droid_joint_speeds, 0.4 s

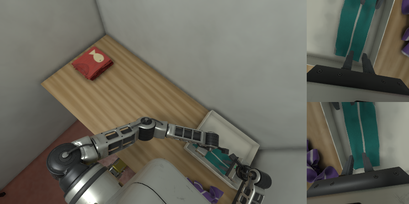R joints 28 43 -16 92 -121 101 -73, 455 -323 854, 5 21 -98, 100 -1 5, 26. L joints 63 -17 -70 52 -125 81 -27, 455 -181 855, 5 -23 -97, -100 -1 -5, 26. Torso joints 419. Base. Camera 218 61 1653, 31 17 -94, 64 -77 8

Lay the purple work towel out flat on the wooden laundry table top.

[0.28, 0.14, -0.24, -0.05, 0.22, -0.01, 0.11, 0.76, 0.14, -0.03, 0.08, -0.06, 0.07, 0.10, -0.04, 0.76, -0.002, 0.000, 0.000, 0.000]
